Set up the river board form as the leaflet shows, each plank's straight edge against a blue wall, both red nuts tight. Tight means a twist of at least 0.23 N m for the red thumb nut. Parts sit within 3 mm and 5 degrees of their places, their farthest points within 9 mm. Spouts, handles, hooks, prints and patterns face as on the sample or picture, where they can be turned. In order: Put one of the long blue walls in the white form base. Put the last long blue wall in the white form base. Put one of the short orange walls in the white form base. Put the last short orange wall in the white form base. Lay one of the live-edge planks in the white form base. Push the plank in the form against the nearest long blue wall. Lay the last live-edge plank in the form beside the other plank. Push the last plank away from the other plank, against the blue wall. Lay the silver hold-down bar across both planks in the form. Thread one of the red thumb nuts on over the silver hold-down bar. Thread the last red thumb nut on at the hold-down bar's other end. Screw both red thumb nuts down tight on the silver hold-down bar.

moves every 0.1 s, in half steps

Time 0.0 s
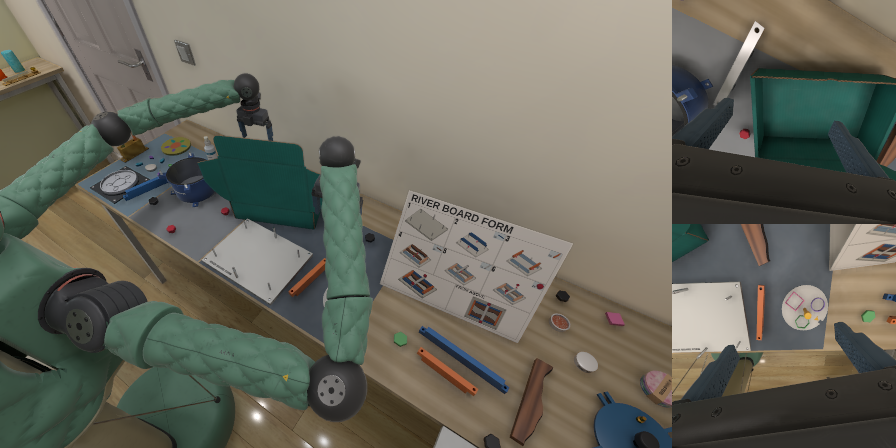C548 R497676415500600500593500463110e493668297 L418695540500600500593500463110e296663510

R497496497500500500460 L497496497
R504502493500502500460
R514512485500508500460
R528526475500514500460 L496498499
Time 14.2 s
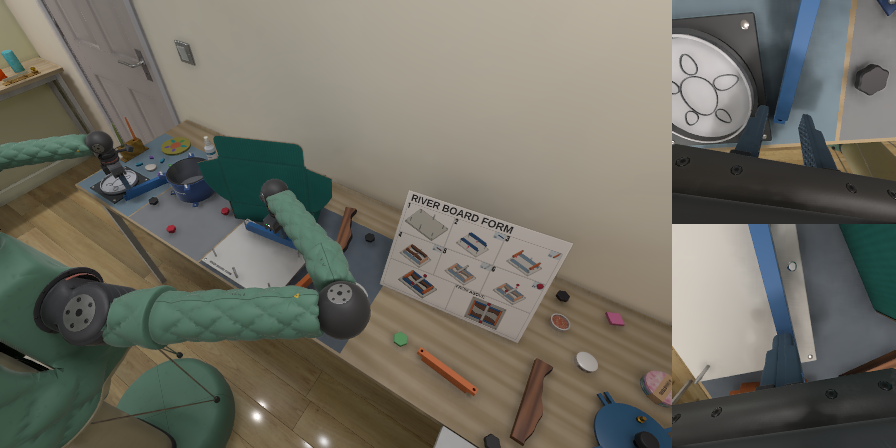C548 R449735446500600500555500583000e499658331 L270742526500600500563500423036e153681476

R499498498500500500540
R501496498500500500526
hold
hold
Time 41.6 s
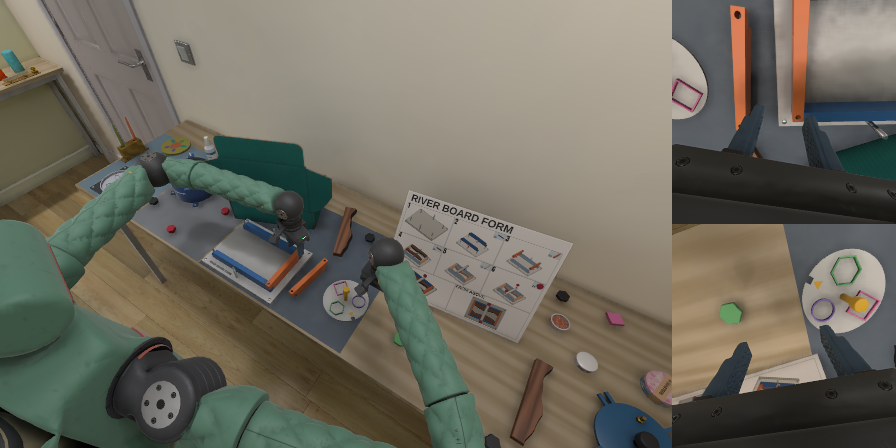C548 R530723374500600500419499558079e547675251 L464731426500600501431499573045e343677471

R590494438499502498500 L582538473500486500500
R592496438 L570540478501488498500
R591498440500502500500e477532454 L552534485501490498500
R589496442500502500500e480530461 L534528489501494498500
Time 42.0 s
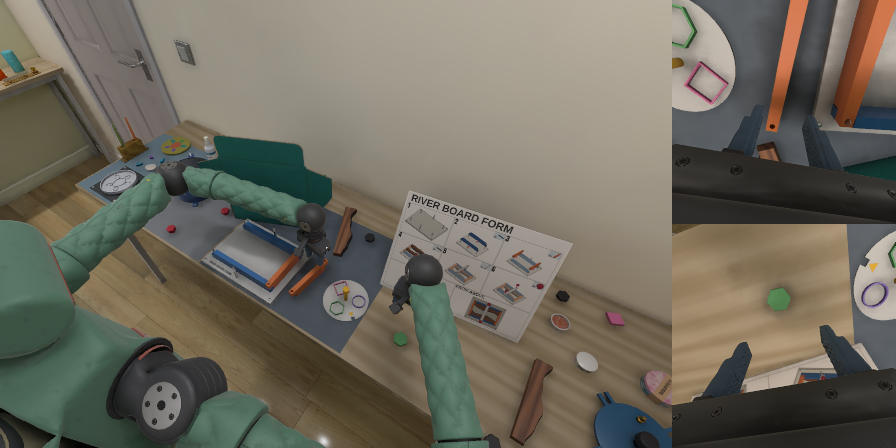C548 R551723361499600500420499560079e541683237 L479740422499600500425499567045e359682465

R589496440e481524466 L519518493501496498500
R589500440499502498500e484518475 L505506497
R591500440e487514480
R592500438501502498500e488512482
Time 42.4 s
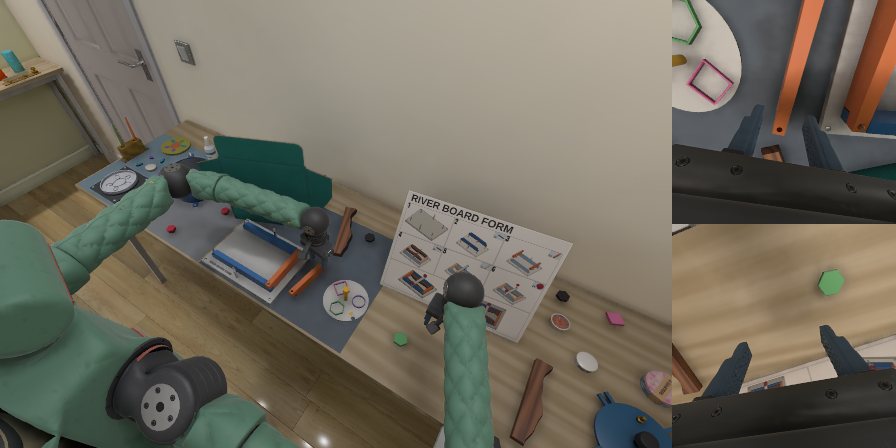C548 R572724347500600500420500561079e536689229 L481742421500600501425500566045e361683464

R592500438e491508487
R589502440500502500500e495506495
R591504440e499498498 L498496499
R589504442499502498500e502494501
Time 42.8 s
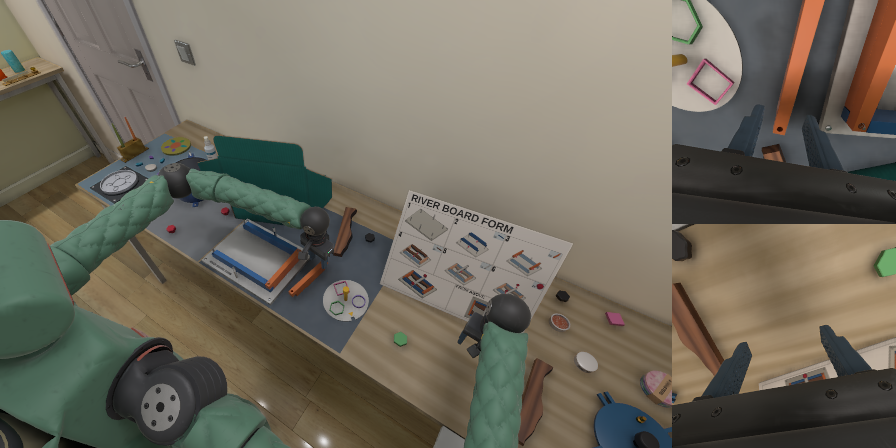C548 R592725334499600500421499562079e533691224 L481742421500600501425500566045e361683464

R591510440e505494505
R589518442501502498500e504498507
R586526443501502498500e507492510
R584532444e512488516
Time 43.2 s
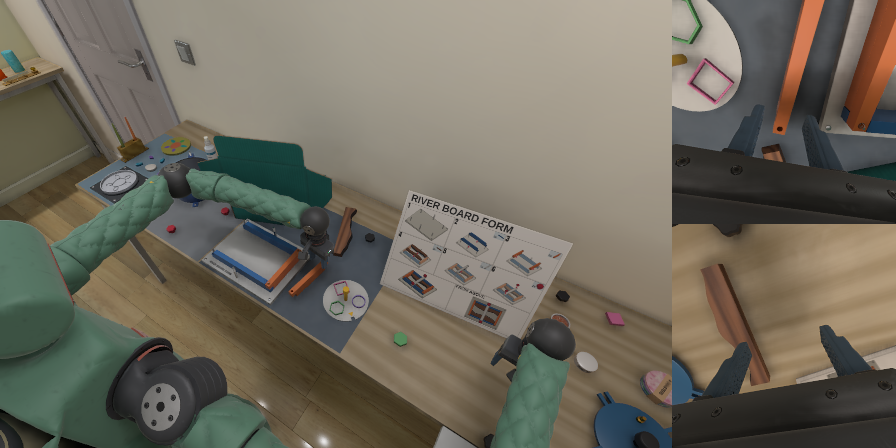C548 R612731321499600500422499563079e533692223 L481742421500600501425500566045e361683464

R581538448e514486518
R571538455501502498500e515486521
R551534466e515486521
R534526476e512490518
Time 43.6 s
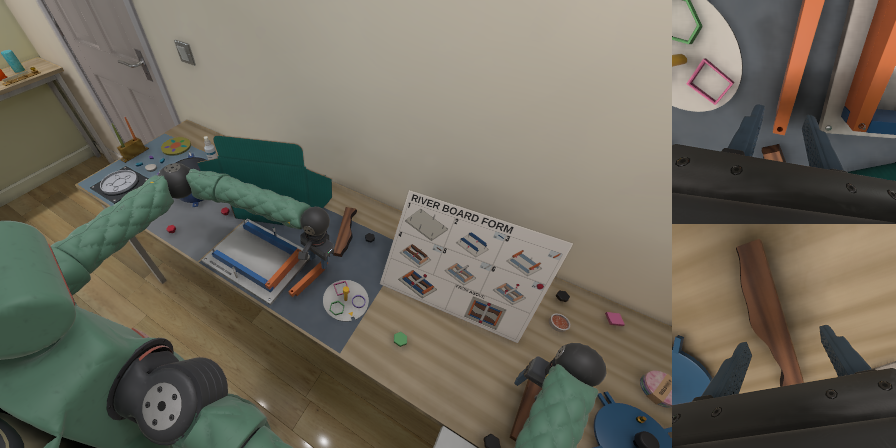C548 R627740312499600500423499563079e534690225 L481742421500600501425500566045e361683464

R518516486e512492518
R505504495
hold
hold
hold
